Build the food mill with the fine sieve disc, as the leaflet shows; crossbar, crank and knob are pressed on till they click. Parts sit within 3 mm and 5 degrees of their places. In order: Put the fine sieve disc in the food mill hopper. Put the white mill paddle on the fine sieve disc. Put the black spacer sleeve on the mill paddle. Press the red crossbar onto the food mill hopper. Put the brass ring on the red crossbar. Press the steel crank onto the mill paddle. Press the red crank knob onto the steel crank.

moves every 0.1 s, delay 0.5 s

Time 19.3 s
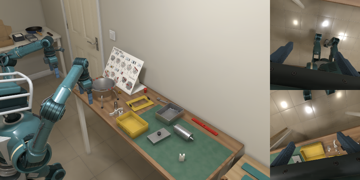C534 R430680497500600500442500581110e413644426 L367674558501600500558499419110e298648556

hold
R500498500 L500498500
R500493500e500493500 L500493500e500493500
R500486500e500485500 L500486500e500485500
R500481500e500480500 L500481500e500480500
R500476500e500479501 L500476500e501479499
R500474500e499479501 L500475500e502478499
R500477500e500479501 L500478500e501479499
R500480500e500480500 L500480500e500480500
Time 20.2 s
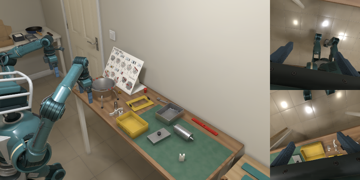C534 R430677497500600500442500581110e413641426 L367670558501600500558499419110e298645556

R500481500e500480500 L500480500e500480500
R500481500e500480500 L500480500e500480500
R500480500e500480500 L500480500e500480500
R500479500e500480500 L500480500e500480500
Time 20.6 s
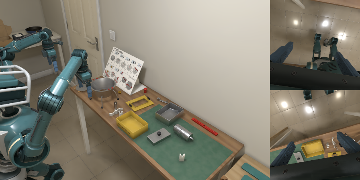C534 R430667497500600500442500581110e413634426 L367661558501600500558499419110e299638555

R500480500e500480500 L500480500e500480500
R500481500e500480500 L500481500e500480501
R500481500e500480500 L500481500e500480500
R500482500e501480499 L500482500e499481501
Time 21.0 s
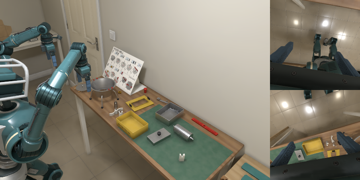C534 R430659497500600500442500581110e413625426 L367652558501600500558499419110e299629555

R500487500e501481498 L500487500e498482502
Re501489498 L500494500
R500499500
hold
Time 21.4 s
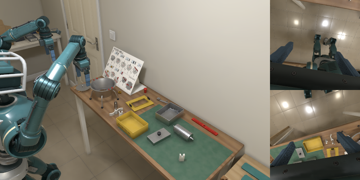C534 R430649497500600500442500581110e413614426 L367642558501600500558499419110e299618555

hold
hold
hold
B504502505
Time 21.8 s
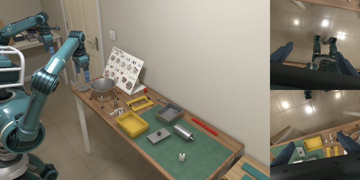C534 R430646497500600500442500581110e413609426 L367639558501600500558499419110e298613556

B511507517
B520513531
B528518543
B535523554
B541527563
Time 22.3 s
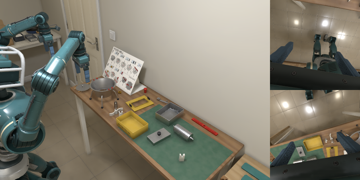C534 R430645497500600500442500581110e413609426 L367639558501600500558499419110e298613556

B545530569
B546531572
B547532574
B545531571
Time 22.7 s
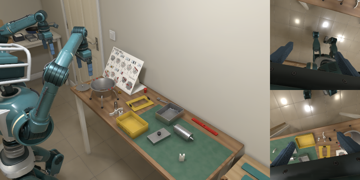C534 R430645517500600500434500575110e419609441 L361639572501600500566500425110e294613561

B543529567
B538526560
B533522552
B526517541
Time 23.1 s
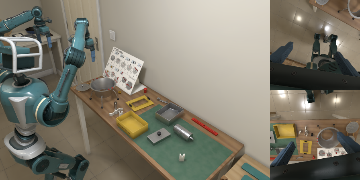C534 R421646565500600500418500557110e429609493 L341639601501600500582499443110e277613576

B518511528
L501499498 B509505514
hold
hold
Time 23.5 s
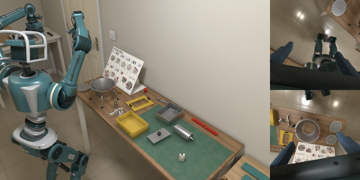C534 R406646600500600499408500540110e428609530 L321639620501600500591499460110e263613583

hold
hold
R499502502500500500460
R499509503500500500460e505504505
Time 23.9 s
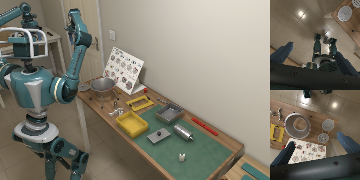C534 R401646609500600499406500535110e426609540 L315639625501600500594499465110e259613584

R498518507500501500460e509508509
R496530512500502500460e512512515
R493539517500504500460e511514519
R492545519500507500460e506512519
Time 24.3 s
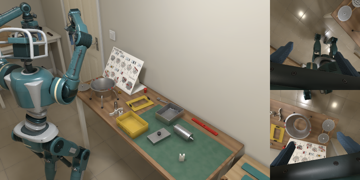C534 R401646608500600500407500535110e427609540 L315639625501600500593499464110e259613584

R492547519500510500464e500509518
R492548518500511500500e497509519
R493547518500512500500e495510519
R493548519501512500500
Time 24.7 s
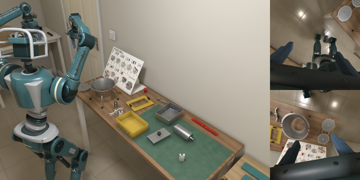C534 R399658613500600500408500539073e431614546 L315639625501600500593499464110e259613584

R493548519501512500500e499519524
R493547518500513500500e499521526
R493547518500512500500e496521525
R493548518501512500500e498525525
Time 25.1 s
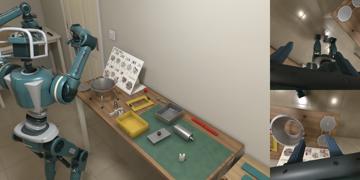C534 R396679621500600499415501553043e430618555 L315639625501600500593499464110e259613584

R493548518501512500500
R493548517501511500500e496529524
R493547516501510500500e497532522
R494546514500508501500e494530520
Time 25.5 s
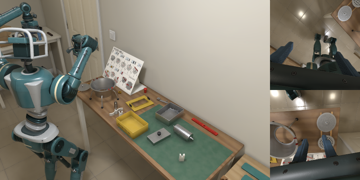C534 R393697628500600499425501567037e429625563 L315639625501600500593499464110e259613584

R495544513500505500500e495530517
R497534509501502500500e499527513
R498523504501501500500e501518507
R499510501
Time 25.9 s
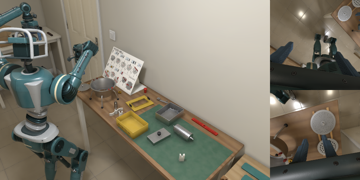C534 R390719636500600500438501579037e427637574 L315639625501600500593499464110e259613584

R500503500
hold
hold
hold
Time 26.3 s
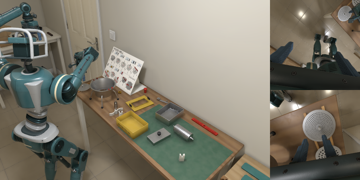C534 R388737641500600500444500583037e426652583 L315639625501600500593499464110e259613584

hold
R500499500
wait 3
R497507502500500500485
R494514504
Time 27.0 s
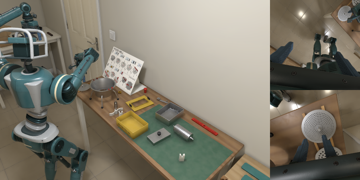C534 R388738641500600500444500583037e426652583 L315639625501600500593499464110e259613584

R493520505
R493523505
R495524503
R498524501
R500520500e502517503
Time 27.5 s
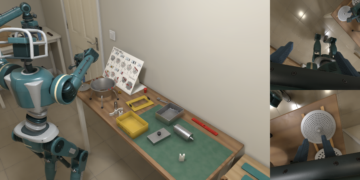C534 R387740641500600500444500583029e425653583 L315639625501600500593499464110e259613584

R501514500e504515502
hold
hold
R500500500
